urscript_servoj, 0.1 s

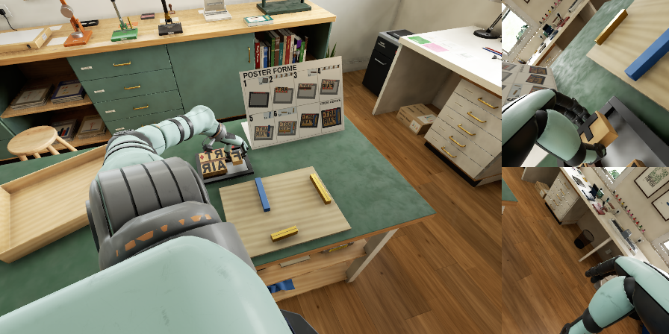R joints 25 33 -9 133 81 -140 89, 414 -224 1062, 0 0 -100, 100 0 0, 81, tips 13 -10 103, 18 89 104, 3 90 105. L joints -14 65 7 61 125 -58 -52, 285 657 856, 0 0 -100, -97 22 0, 32, tips 13 -17 104, 18 -61 105, 4 -61 106. Torso joints 345. Base. Head 61 46. Camera 49 72 1475, 30 61 -73, 88 -48 -3
servoj([0.4309, 0.5709, -0.1657, 2.3204, 1.4096, -2.4492, 1.5574]) # right
rq_move(0) # right
set_thumb([0.013, -0.010, 0.103]) # right
set_index([0.018, 0.089, 0.104]) # right
set_middle([0.003, 0.090, 0.105]) # right
servoj([-0.2402, 1.1265, 0.1143, 1.0579, 2.1783, -1.0166, -0.8991]) # left
rq_move(155) # left
set_thumb([0.013, -0.017, 0.104]) # left
set_index([0.018, -0.061, 0.105]) # left
set_middle([0.004, -0.061, 0.106]) # left
set_torso([0.345])
set_base([0.000, 0.000, 0.0000])
set_head([1.0704, 0.8057])

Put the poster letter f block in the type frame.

servoj([-0.2355, 1.1237, 0.1128, 1.0534, 2.1758, -1.0165, -0.9031]) # left
rq_move(202) # left
set_thumb([0.014, -0.028, 0.102]) # left
set_index([0.018, -0.054, 0.104]) # left
set_middle([0.004, -0.057, 0.105]) # left
set_base([0.000, 0.000, -0.0004])
